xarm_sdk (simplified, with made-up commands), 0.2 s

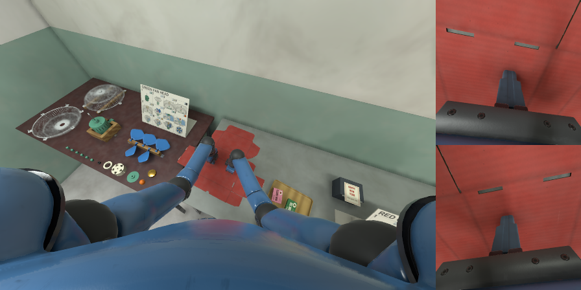R 476 -51 16, 5 10 -99, -92 40 0, 0. L 528 69 16, -4 -9 -99, 92 -40 0, 0. Base. Camera 96 4 912, 54 4 -84, 7 -100 0
right.set_servo_cartesian([475.6, -51.0, 16.3, -179.8, 6.1, -113.8])
right.set_gripper_position(0)
left.set_servo_cartesian([527.6, 69.0, 16.2, 179.8, 5.8, 66.5])
left.set_gripper_position(0)
base.move(0.0, 0.0, 0.0)

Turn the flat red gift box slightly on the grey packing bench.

right.set_servo_cartesian([476.4, -52.0, 12.3, -180.1, 5.9, -112.3])
left.set_servo_cartesian([525.2, 69.8, 11.2, 180.1, 6.0, 67.7])
